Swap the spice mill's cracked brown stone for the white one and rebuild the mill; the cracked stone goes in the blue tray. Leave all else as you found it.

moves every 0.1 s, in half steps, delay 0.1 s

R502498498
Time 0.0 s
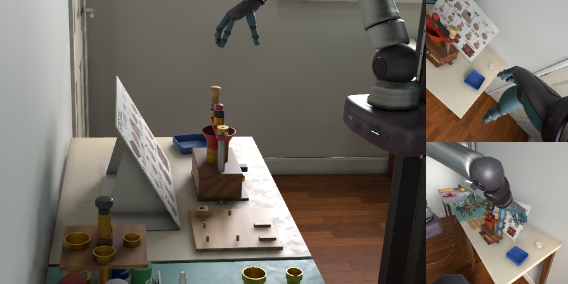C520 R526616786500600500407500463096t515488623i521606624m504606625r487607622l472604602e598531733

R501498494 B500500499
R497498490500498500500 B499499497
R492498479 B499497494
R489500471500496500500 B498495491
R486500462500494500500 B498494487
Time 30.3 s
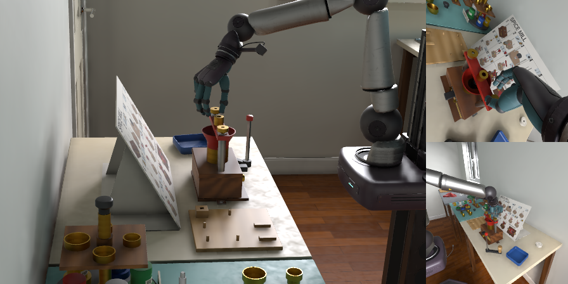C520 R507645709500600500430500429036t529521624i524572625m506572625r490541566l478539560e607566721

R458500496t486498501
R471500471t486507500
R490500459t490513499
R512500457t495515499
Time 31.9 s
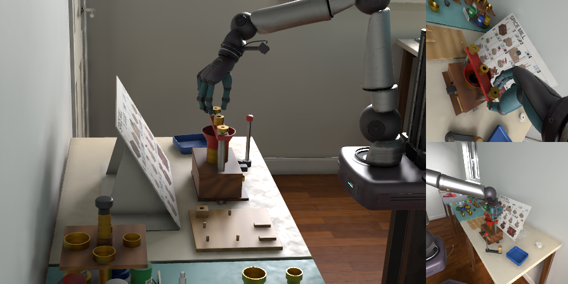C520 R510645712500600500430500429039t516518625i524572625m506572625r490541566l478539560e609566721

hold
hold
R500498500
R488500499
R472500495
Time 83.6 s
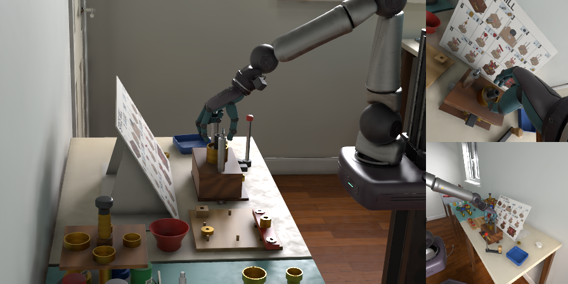C520 R512659694500600500401500487040t515520624i524575626m506575625r490540566l478539560e616565709

Rt500509500i500488500m500488500
Rt500509500i500488500m500488500
Rt500510500i500494500m500490500
Rt500509500i500494500m500495500
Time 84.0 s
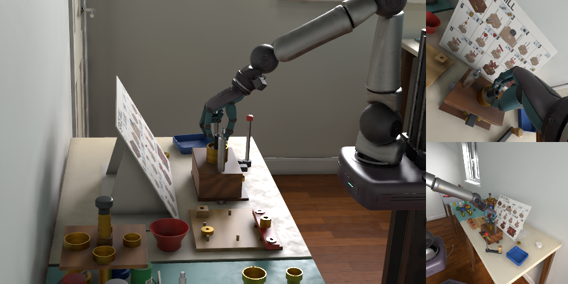C520 R512659694500600500401500487016t515530624i524561626m506561625r490540566l478539560e616565709

Rt500501500i500496500m500499500
Rt500501499i499497499m500497499l501500499
Rt501506497i499496498m500495497r500500497l501500497
Rt501510496m500495497
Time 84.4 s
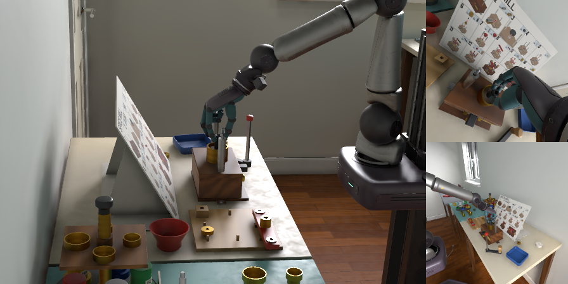C520 R512659694500600500401500487013t515531624i523559625m506559625r490540565l479539559e616565709

Rt501511497i500496499m500495498r500500497l501500497
Rr500500497l501501497
Rt501509498i499495499
Rm500494498r500500497l500500498
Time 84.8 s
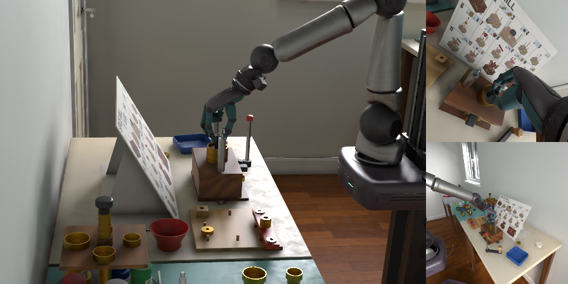C520 R512659694500600500401500487012t515533624i524559626m506559625r490540562l479539555e616565709

Rr500500497l500500498
hold
R502496502
R502492502r500501498l500501499
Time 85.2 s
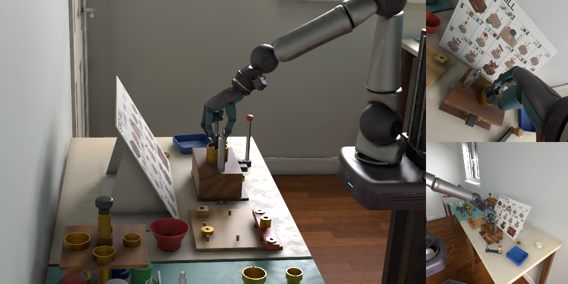C520 R512659694500600500401500487012t515532624i524559626m506559625r490540559l479540553e616565709

R502480502
R500466502
R500438502r499501499l500501499
R497412508
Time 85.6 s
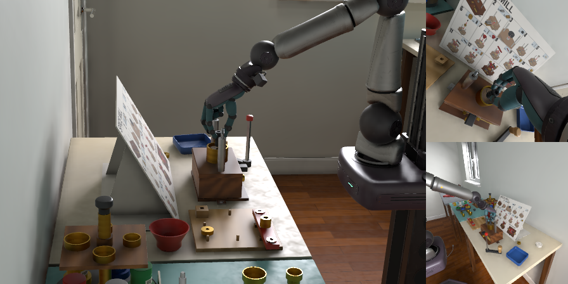C520 R512655694500600500401500487012t515532624i524559626m506559625r490541557l479541552e617565710

R494388519
R489380533t500509498r500502499
R480396554
R473424572
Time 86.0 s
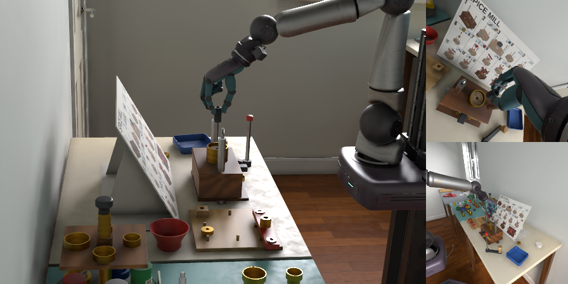C520 R510638698500600500401500487012t515532624i524559626m506559625r490542556l478541551e622565713

R464468593
R459504606
R459544608e433508463
R462574601t500511497
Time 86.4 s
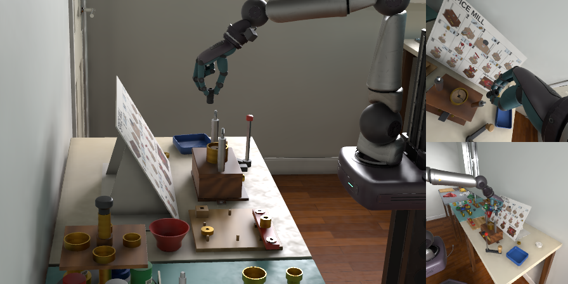C520 R504632712500600500401500487012t515532624i524559626m506559625r490543556l478541551e619565712

R468600581t500512496i499495498m499494497
R475616566t501513496i499494498m499493497
R483628549t501514496
R490634535
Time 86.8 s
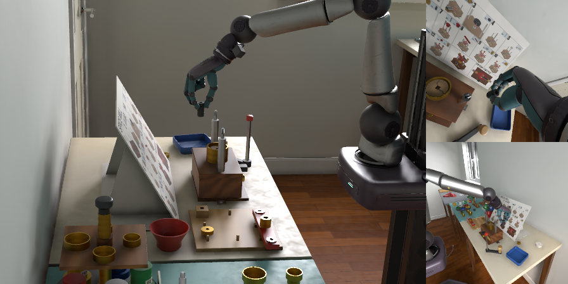C520 R498652727500600500401500487011t515532624i524559625m506558625r490543556l478541551e602568706

R494636523t501513496
R498634518
R499622510
R501604506
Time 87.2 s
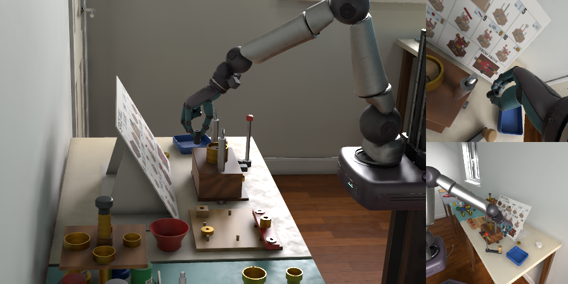C520 R497674730500600500401500487011t515533624i524559625m506559625r490543556l478541551e590572708

R502576502e454520513
R504552502t500508498i499496499m500495498
R502528500
R502516500
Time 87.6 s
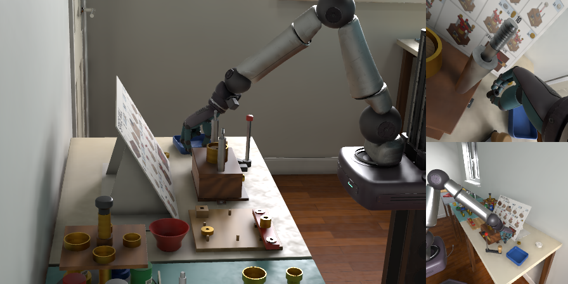C520 R497685730500600500401500487011t515532624i524559626m506559625r490543556l478541551e585574710

R500508500t500509497
R502506500
hold
hold
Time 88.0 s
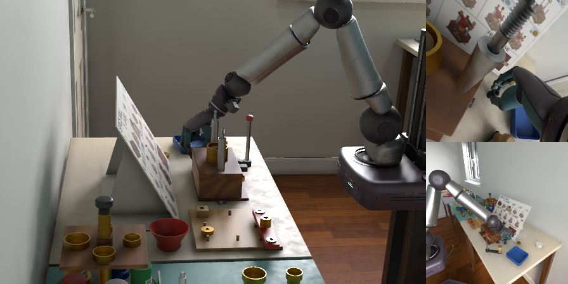C520 R497686730500600500401500487012t515532624i524559626m506559625r490543556l478541551e583575711

hold
Rt500508498m500496498
R502498500t500503499i500499499m500499499
R502494500t500499500i500501500m500501500
R502490500t500497500i500504500m500503500
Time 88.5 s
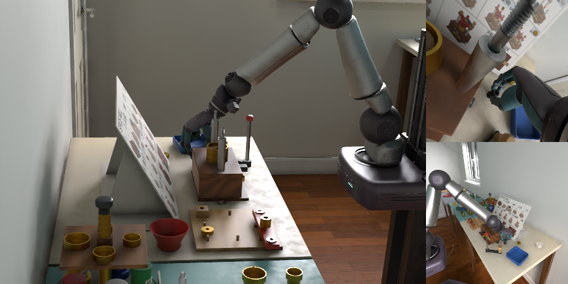C520 R497686730500600500401500487013t515531624i524559625m506559625r490543556l478541551e583575711

R502480502t500495500i500505500m500505500
R502466500t500483500i500518500m500519500r500498504l500499502
R500440498t500474500i500527500m500528500r500499504l500498505
R502414496t500470500i500531500m500531500r500498507l500499504
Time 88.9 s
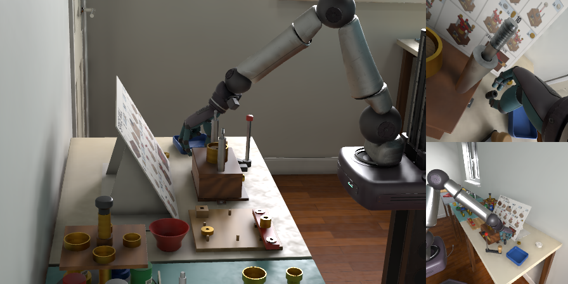C520 R497683730500600500401500487036t515520624i524571626m506572626r490542558l478541552e585574710

R505392488t500481500
R512378479r500500503l501500502
R518378462r500500502
R526384446r500500502l500500502
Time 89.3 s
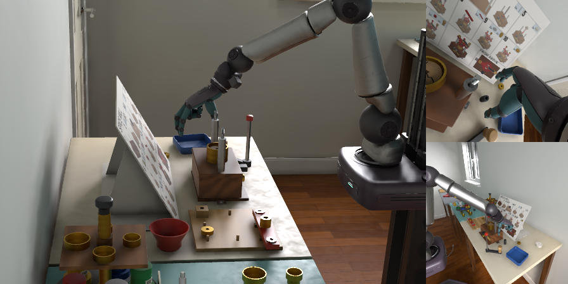C520 R498665728500600500401500487085t514497624i524597626m506597625r490541563l478540556e594570707

R534404425r500500502l500500502
R540422408
R545450392r500500501
R548472388l500500501
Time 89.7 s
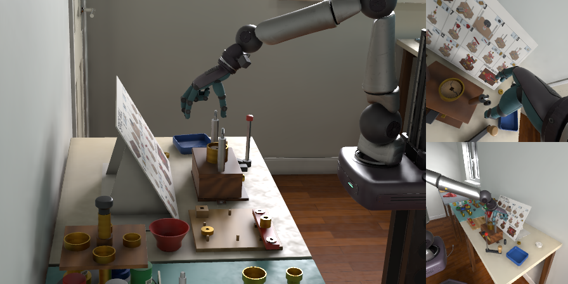C520 R503650715500600500401500487086t514496624i524597626m506597625r490541566l478540559e610566707

R547502396
R539528411
R528554439l501499500
R518568460
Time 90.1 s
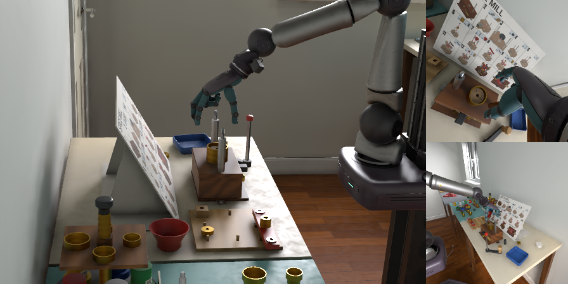C520 R511651697500600500401500487086t514496624i524597626m506597625r490540566l478539559e619565710

R510562481
R505546494
R502528500
R502516502
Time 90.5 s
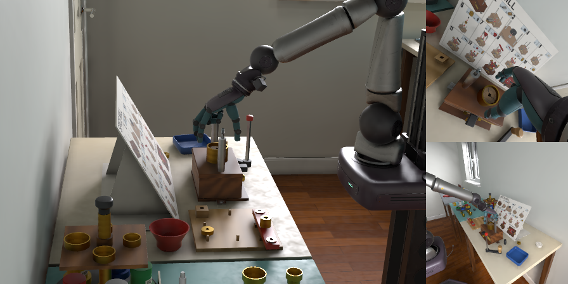C520 R512660694500600500401500487086t514496625i524597626m506597625r490540566l479539559e616565708

hold
R502502502
hold
hold
hold
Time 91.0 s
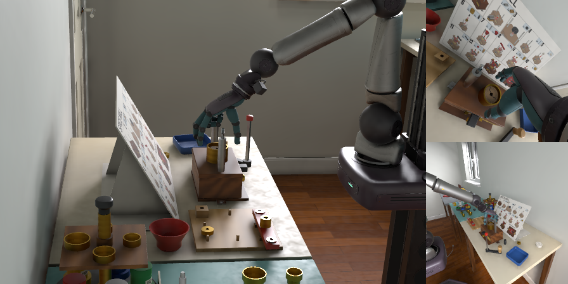C520 R512662694500600500401500487086t514496624i524597626m506597625r490540566l479539559e615565707

R502514504t501511500i500489500m500488500
R501528506
R502532504t500510500i500490500m500488500
R502522502t500510500i500490500m500489500
R502510502t500509500i500491500m500495500
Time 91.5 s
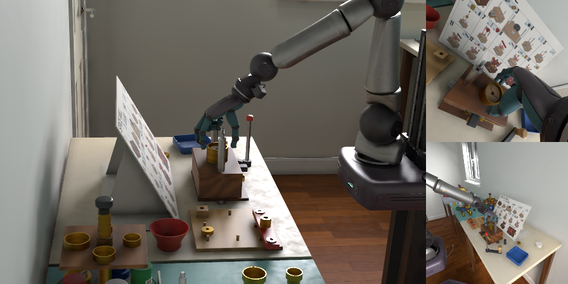C520 R512666695500600500401500487062t515508625i524586626m506584625r490540566l479539559e613566705

Rt500503500i500496500m501495500
Rt500507499i499496499m500495499
Rt502532493i498484497m500483495r500500498l500501498
Rt505552480i497473493m499473490r500500497l500500497
Rt506556476i497470492m499471489
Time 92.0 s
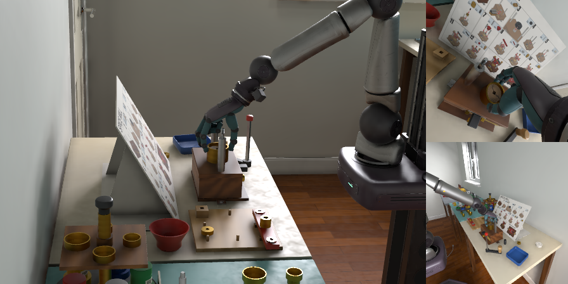C520 R512666695500600500401500487051t515513624i524579625m506580625r490540566l479539559e613566705

Rt505552478m499471490r500500497l501500498
Rt503546484i498474494m500475492r500500497l501501498
Rt502538489i499478496m501478494l501501498
R502496502t501530493i499483498m501483496r500500497l500500498
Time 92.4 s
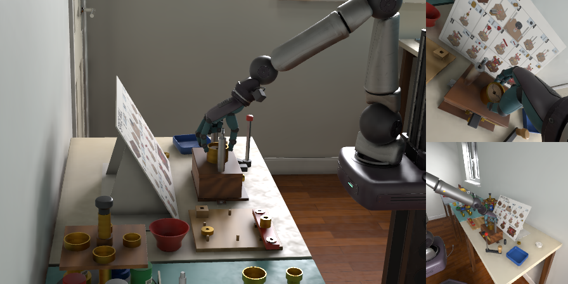C520 R512666695500600500401500487049t516515625i523579625m505579625r490540561l479540555e613566705

R502488502t500522495i499487498m500487497l500500498
R502476500t499513498i499491499m500491498r500501497l500500498
R502464500t499509499i499494499m500493499r500501497l500501498
R502458502t500507499i499496499m500494499
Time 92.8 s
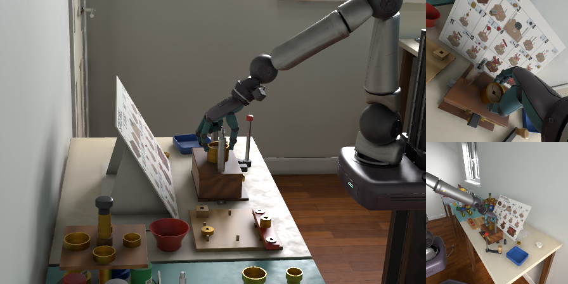C520 R512664695500600500401500487051t515513624i524578625m506579625r490541558l479540553e614566706

R502456502r499501499l500501499
R500456502t501514499i499494500m500492499l500501500
R502452502t502525496i499489499m500488497r500501501l500500501
R502444502t503537491i499483497m499482495l500500501
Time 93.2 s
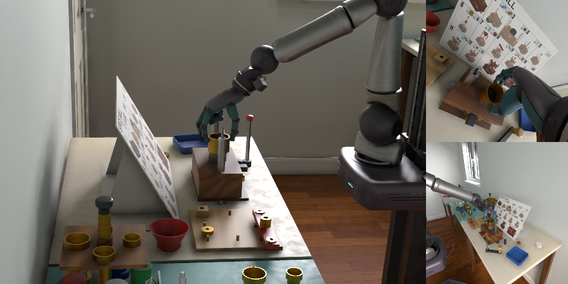C520 R512658695500600500401500487052t515512624i524578625m506579626r490542557l478541552e618565709

R502424496r500501500
R503404488t503533492r500501499l500501499
R502392476t502529494i498486498m500484496r499501498
R504392458t502523496i498489498m500487497
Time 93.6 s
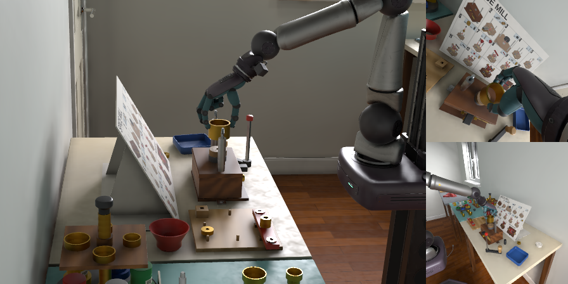C520 R512645694500600500401500487050t515513624i525578625m506578626r490543557l478542552e623565713

R506408438t502517498i499492499m500490498
R510434417t501513498i499494499m500492498
R512466399t501510499i499495499m500493498
R511498387t500509500i499496500m501494499
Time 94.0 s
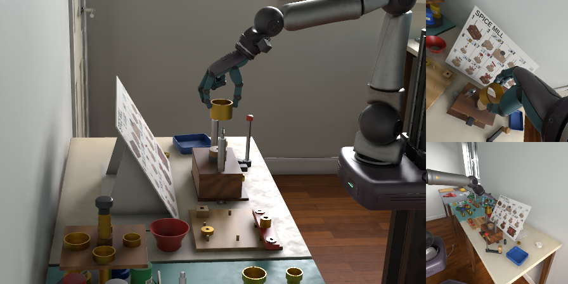C520 R513632685500600500401500487051t515512624i524578625m506578626r489543556l478542551e624565715

R512526383t500515498i500494499m500492498
R512546383t501525496i499490499m500489497r500500501l501499501e471504447
R513558389t502535492i499484497m500483495
R513568393
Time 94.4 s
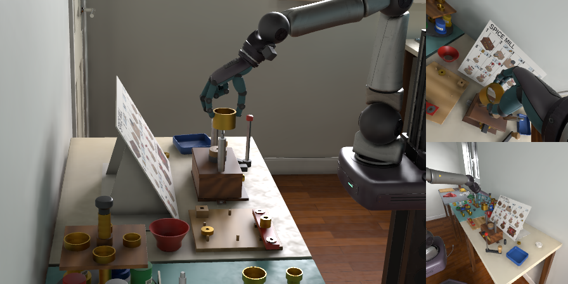C520 R515635663500600500401500487051t515512624i524578625m506578625r489543557l478541552e619565707

R512576401t502532493r500500499l500501499
R509586406t502528494i498487498m499485496
R510594417t502524496i498489499m499487497
R509604429t501519497i498491499m500489497
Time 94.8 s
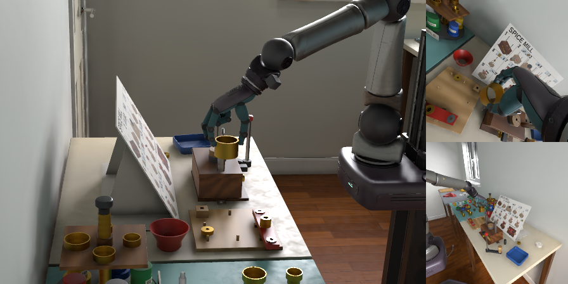C520 R516647648500600500401500487050t515513624i525578625m506578625r490543556l478542551e615567698

R508610444t501515498i499493499m500491498
R506616456t500513499i499494499m500492498
R505612470t500512499m500493498
R504602484t501517498i499493499m500491498
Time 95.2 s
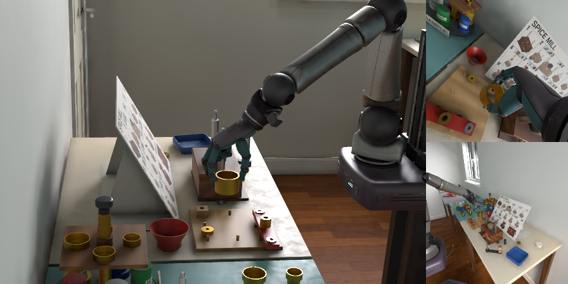C520 R517668636500600500401500487051t515512624i524578625m506578625r490543556l478542551e609572682

R503580494t501524496i499490499m500488497
R502556500t502529494i499488498m500486496
R502534500t502530494i499487498
R502520502t501527495
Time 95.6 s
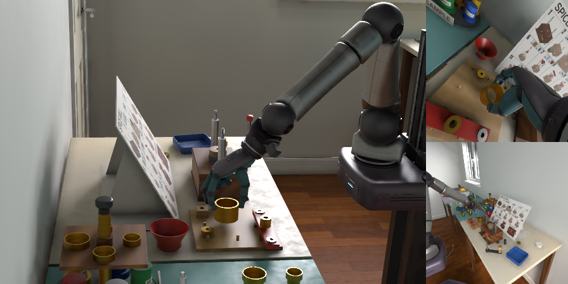C520 R517680634500600500401500487050t515512624i524578626m506578625r490543556l478542551e607576675

R502512502t501525496i499488498m500487497
Rt501523496i499490498m500488497
R502502502t501520497i499491499m500489498
Rt501518498i499492499m500490498
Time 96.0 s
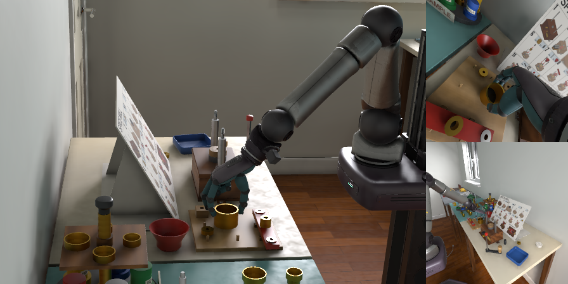C520 R518683634500600500401500487051t515512624i524578625m506578625r490543556l478542551e606577673

Ri499493499
hold
Rt501521497i499491499
Rt501523496m500489497
Rt501518498i499493499m500491498
Rt500506500i500497500m500497500
R502500502t500499500i500501500m500501500
R502496502t500497500i500503500m500503500
R502490502t500495500i500505500m500505500
R502480502t500488500i500515500m500515500r500499502l501498502
R502466504t500491500i500512500m500512500r500498506l500499503
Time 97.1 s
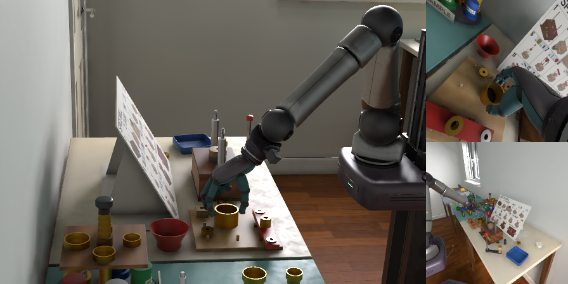C520 R518683634500600500401500487060t515508625i524582626m506583626r490543556l478542551e606577674

R501442506t500495500m500507500r500499504l501498506
R501416510i499501500r500499503l500499503
R500394524t500501500r500500502
R498384540l500500502
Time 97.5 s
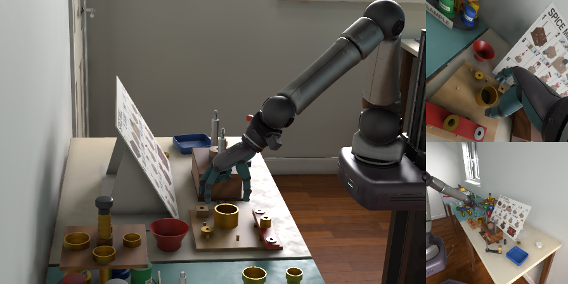C520 R518673635500600500401500487077t515500625i524592626m506592626r490541561l478540556e608574678

R495392566r500500502
R493408590r500500502
R491434610r500500502l501500502
R491458624r500500502
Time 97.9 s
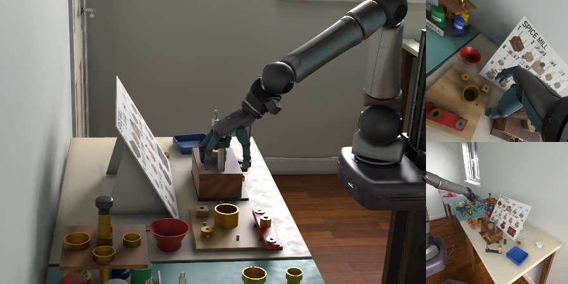C520 R516656646500600500401500487076t515501625i524592626m506592626r490541564l478540558e613568692

R491482630
R491498632l500499501
R489508632r500499501
R489514632
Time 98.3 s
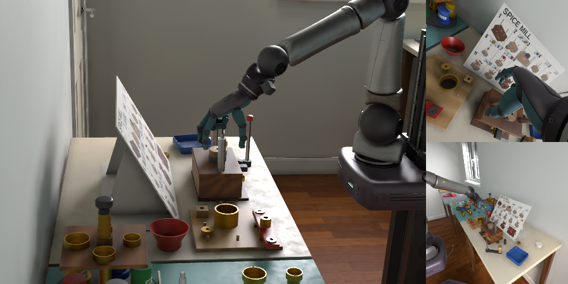C520 R515653667500600500401500487076t515501625i524592626m506592626r490541565l479539560e616566704

R491520628
R492524618
R494530596
R495532570
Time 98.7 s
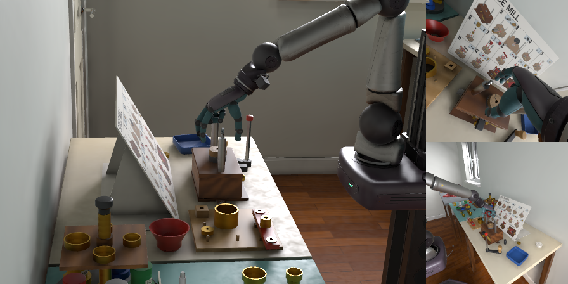C520 R513657689500600500401500487076t515501625i524592626m506592626r490540566l478539560e617565709

R498534540
R500530518
R501522506
R502514502
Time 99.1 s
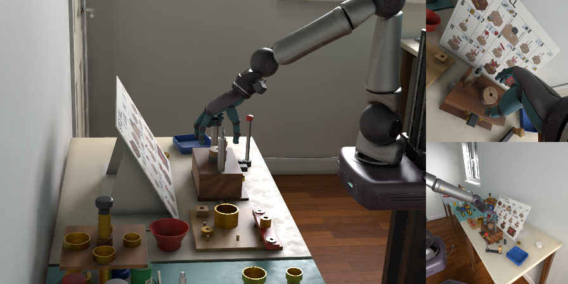C520 R512662694500600500401500487076t515501625i524592626m506592626r490540566l478539560e615565708

hold
hold
hold
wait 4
R502514502t500511500i500489500m500489500
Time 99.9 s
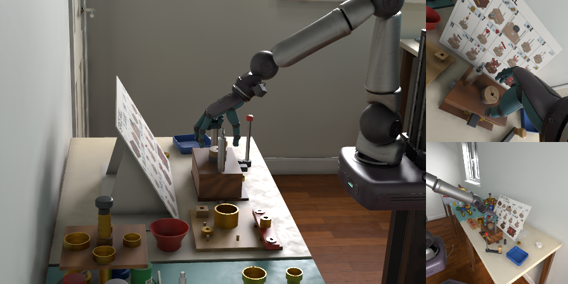C520 R512663694500600500401500487076t515501625i524592626m506592626r490540566l478539560e614565708

R504528502
R504532502t500511500i500490500m500488500
R502524502t500510500i500490500m500489500
Rt500509500i500495500m500494500
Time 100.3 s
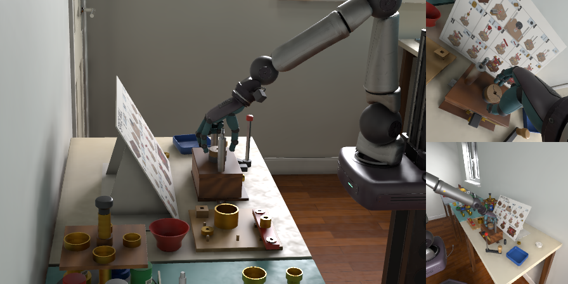C520 R512667695500600500401500487053t515512625i524581626m506580626r490540566l478539560e613566707

R502504502t500502500i500495500m500495500
Rt500507499i500494499m500494498
Rt502531491i499483496m500483494r500501498l501501498
Rt505550479i497474492m499475489r500500497
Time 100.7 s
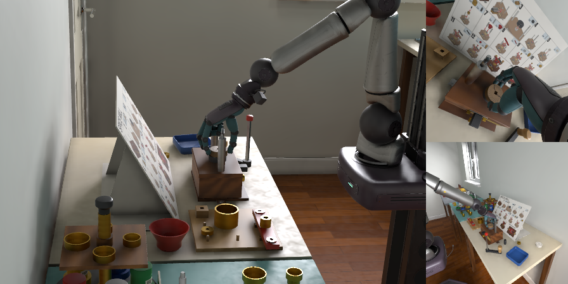C520 R512668695500600500401500487042t515517625i524574626m506574625r490540566l478539560e612566706

Rt505547480i497476493m499476491r500500497l501501497
Rt505542484i498477494m499477492r500500497
Rt503534489i499481495m500481494r500500497l501500498
Rt502526493i499485497m501484496r500500497l500500498
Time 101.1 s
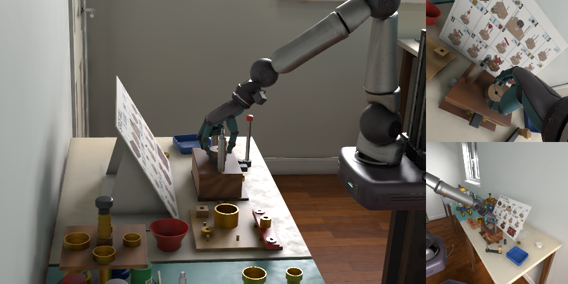C520 R512668695500600500401500487039t515519624i524574625m505574625r490540562l479540557e612566707

R502494502t501518496i498489498m501489497r500500497l500500498
R502488502t500511498i499493499m500492498l500500498
R502480502t500508499i499495500m500494499r500501497l500501498
R500462502t500507499i499496499m500495499l500501498
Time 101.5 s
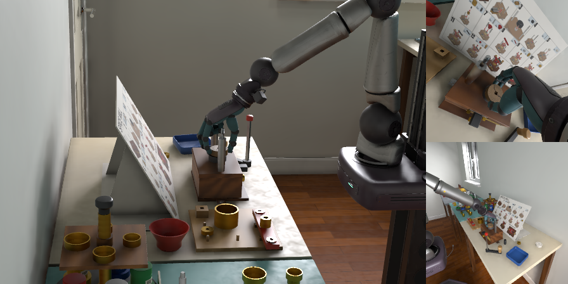C520 R513667695500600500401500487041t515517624i524573625m506574626r490540559l479540554e612566707

R500438502t501506499i499497499m500496499
R499410508t501505499i500498499r500501500
R498388516t501510499i500496500m500495499r500501501l500500501
R495380530t501517497i499493499m500492498
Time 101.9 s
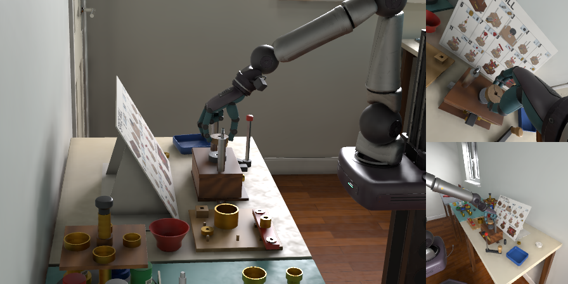C520 R512657695500600500401500487043t515516624i524573625m506573626r490541558l478541552e617565709

R489386547t502527494i498488498m500488496
R485408571t502528493i498487497m500486495r500501499l500501499
R479438588t501524495i499488497m500487496r500501498l500501498
R475474604t501521496i499490498m500489497
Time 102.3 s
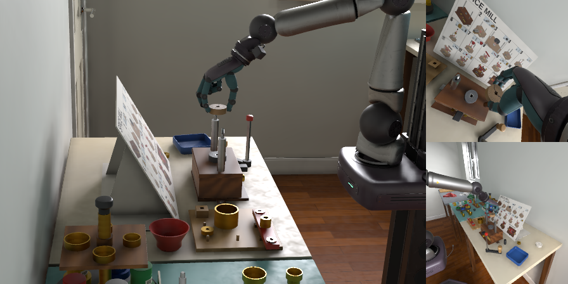C520 R510639703500600500401500487040t516518624i524573625m507573625r490542558l478541553e622565714

R472508614t501518496i499491498m499490497
R470534618t501515498i499494499m499492498r499501499e437506469
R472554618t501511498i499495499m500494498
R472566614t500510499m500494499
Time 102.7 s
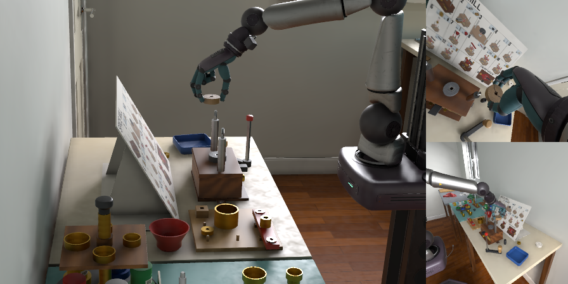C520 R505642724500600499401500487041t515517624i524573625m506573625r490543556l478542551e613565709

R475572610t501511498
R475576608t501516498i499494499m500493498
R475578604t501517497i499493499m500492498
R475580604t501518497
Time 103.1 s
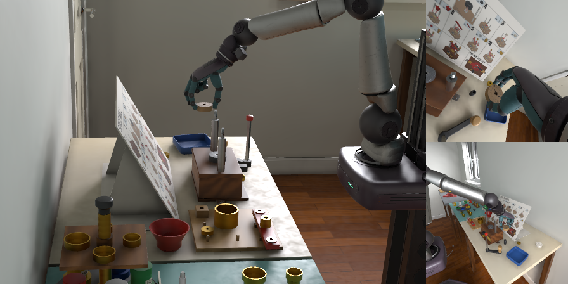C520 R501653740500600500401500487041t515517624i524573625m506573626r489543556l478542551e602568708

R478582600t501516498
R478584596t501515498
R481588591t500514498i499493499m500492498
R484588575t500512498i500494499m500493498
